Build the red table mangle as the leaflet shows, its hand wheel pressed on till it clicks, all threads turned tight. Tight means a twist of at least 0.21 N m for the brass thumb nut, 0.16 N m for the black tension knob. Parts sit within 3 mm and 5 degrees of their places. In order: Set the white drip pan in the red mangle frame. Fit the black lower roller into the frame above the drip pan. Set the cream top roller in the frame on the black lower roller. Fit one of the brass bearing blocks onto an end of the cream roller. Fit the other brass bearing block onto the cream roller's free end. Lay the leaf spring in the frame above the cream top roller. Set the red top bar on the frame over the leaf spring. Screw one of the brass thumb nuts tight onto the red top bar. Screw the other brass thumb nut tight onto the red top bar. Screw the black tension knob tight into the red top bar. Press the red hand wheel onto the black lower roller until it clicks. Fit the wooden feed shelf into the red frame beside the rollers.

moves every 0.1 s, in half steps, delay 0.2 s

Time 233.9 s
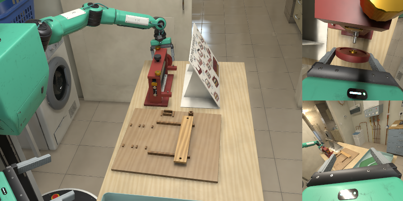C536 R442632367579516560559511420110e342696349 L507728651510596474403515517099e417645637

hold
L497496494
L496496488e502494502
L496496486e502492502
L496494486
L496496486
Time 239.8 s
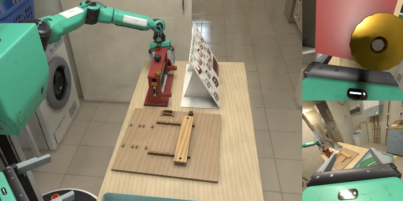C536 R442632367579516560559511420110e342696349 L506728644510596473403515517110e415643638

L499496504
hold
L498498498502500500468
L498498498
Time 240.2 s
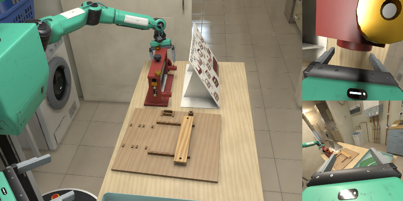C536 R442632367579516560559511420110e342696349 L506728647510596473403515517110e416644637

hold
hold
hold
hold
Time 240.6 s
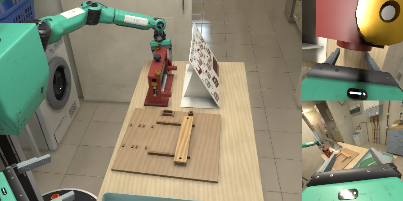C536 R442632367579516560559511420110e342696349 L506728647510596474403514517078e416644637

L497498496
L497498492
L496498488
L496498488
L496498488
L496496488
